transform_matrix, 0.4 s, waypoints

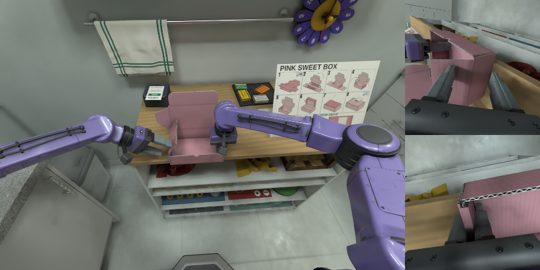R 532 -100 865, 6 1 -100, -2 100 1, 13. L 506 120 929, 12 -74 -66, 2 66 -75, 60. Base. Camera 123 -4 1441, 65 -4 -76, -5 -100 0
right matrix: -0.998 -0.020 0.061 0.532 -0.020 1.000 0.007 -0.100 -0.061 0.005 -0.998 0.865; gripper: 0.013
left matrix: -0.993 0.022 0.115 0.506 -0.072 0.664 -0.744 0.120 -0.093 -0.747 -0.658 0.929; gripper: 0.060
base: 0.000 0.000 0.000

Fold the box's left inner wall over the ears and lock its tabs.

right matrix: -0.998 -0.025 0.055 0.534 -0.025 1.000 -0.001 -0.101 -0.055 -0.002 -0.998 0.854; gripper: 0.009
left matrix: -0.995 0.010 0.097 0.516 -0.064 0.684 -0.726 0.097 -0.073 -0.729 -0.680 0.925
base: 0.000 0.000 -0.001
